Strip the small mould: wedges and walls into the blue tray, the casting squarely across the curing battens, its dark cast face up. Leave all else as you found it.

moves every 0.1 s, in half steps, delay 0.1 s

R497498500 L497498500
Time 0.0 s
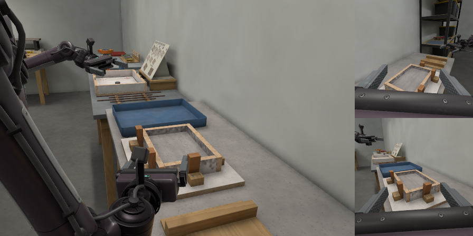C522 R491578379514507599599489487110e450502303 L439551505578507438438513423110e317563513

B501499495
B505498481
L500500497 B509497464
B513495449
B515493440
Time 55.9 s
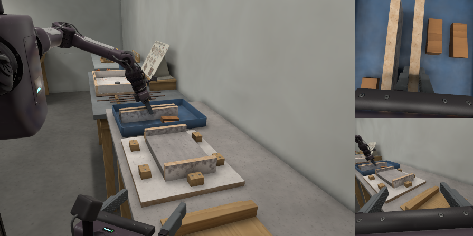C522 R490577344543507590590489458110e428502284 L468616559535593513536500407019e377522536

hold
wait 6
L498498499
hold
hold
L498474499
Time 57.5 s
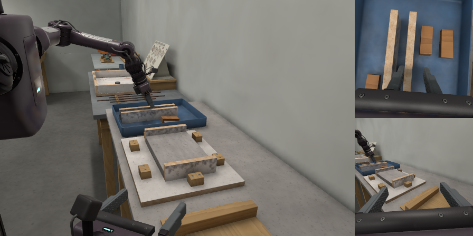C522 R490577344543507590590489458110e428502284 L470603554535593513536500407047e374520535

L534486401
L534492401499500502500e548482498
L532494400e555476495
L532492400e562482493
L532494400499502502500e567484489
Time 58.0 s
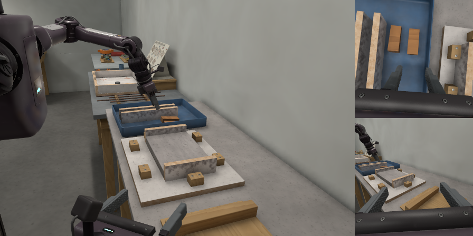C522 R491578343543507590590489458110e428502284 L479598529534593513536500407048e384516535

L532494400
L534494401
L531496402
L531498402
L531498402
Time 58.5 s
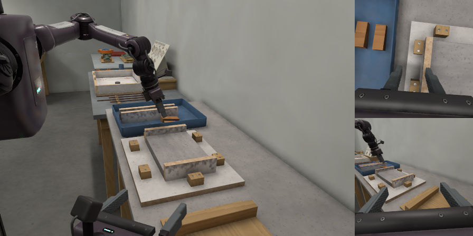C522 R491578343543507590590489458110e428502284 L487597501534593513535500406048e403512530

L534496401500502500500e583488453
L533498403499502502500e584488444
L533498403
L531500402
L531502404
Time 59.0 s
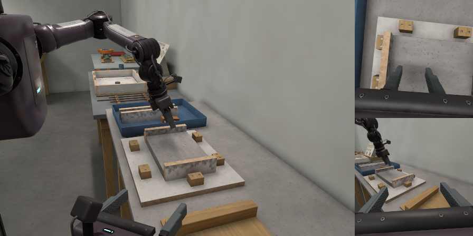C522 R491578343543507590590489458110e428502284 L497597473533594512534500406048e425510516

L533502403
L530502403500502500500
L531500402e555504416
L531502404e550502410
L531500409
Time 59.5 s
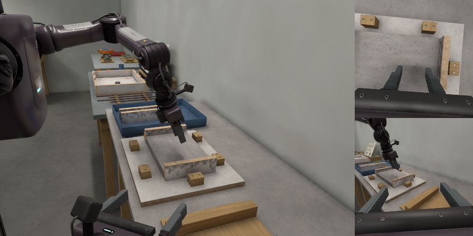C522 R491578343543507590590489458110e428502284 L505598446533594512533500406048e442511495

L522500427499500502500
L514500449
L507500476
L499498494
hold
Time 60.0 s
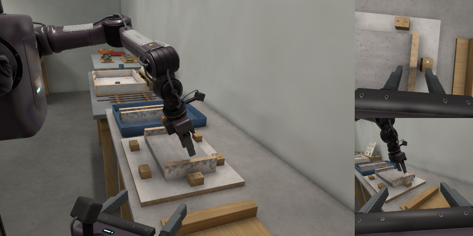C522 R491578343543507590590489458110e428502284 L511598428532594512534501406048e449513479

hold
hold
hold
hold
L498500503
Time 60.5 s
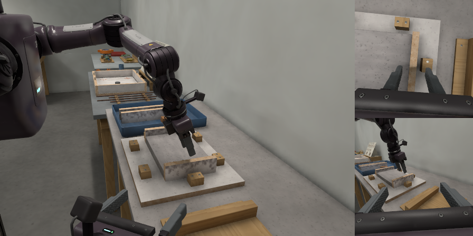C522 R491578343543507590590489458110e428502284 L511598428532594512533500406048e449513479

hold
hold
hold
L502516504
L508534506
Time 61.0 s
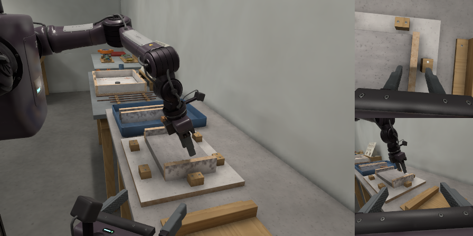C522 R491578343543507590590489458110e428502284 L511599429532594511533500406048e449513479

L510546507500502497500
L508548506
L504544505
L500536503
L497518500500500500500
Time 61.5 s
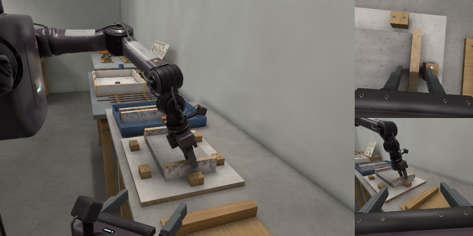C522 R491578343543507590590489458110e428502284 L514611430533594511533500405048e450519478

hold
hold
L498498503500500500460
L498498503500500500460
L497498500500500500460
hold
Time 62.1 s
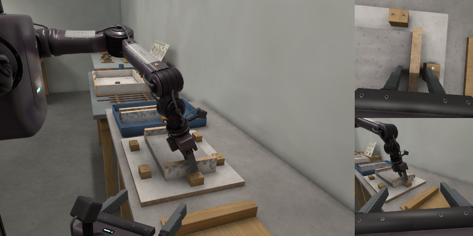C522 R491578343543507590590489458110e428502284 L514613430533594511533500405048e450521477

hold
L496498502500500500464
hold
hold
hold
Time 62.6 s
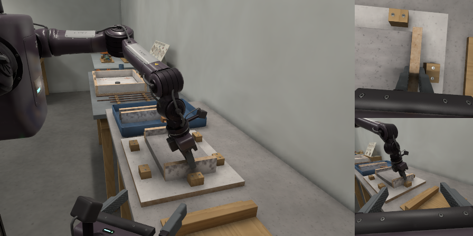C522 R491578343543507590590489458110e428502284 L514613430532594511533500405018e450521477

L497490500
L497480500
L497456500
L496436502
L491422509
L489414519e484440518
